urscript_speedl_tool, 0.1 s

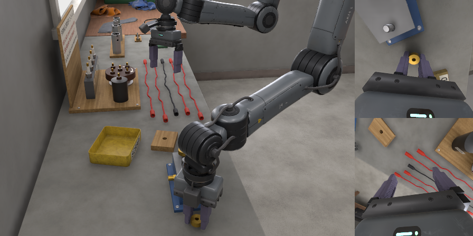R -39 435 1103, -3 99 -15, -78 7 62, 94. L 47 589 561, 0 100 0, 91 0 -42, 28. Base. Camera 1465, 0 50 87, 100 0 0

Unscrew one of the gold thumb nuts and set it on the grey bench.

speedl(in_tool([0.000, 0.000, 0.000, 0.00, 0.00, 0.00]), a=5) # right
rq_move(0) # right
speedl(in_tool([0.001, 0.000, 0.032, -0.01, 0.01, 0.03]), a=5) # left
rq_move(147) # left
set_base([0.000, 0.000, 0.00])
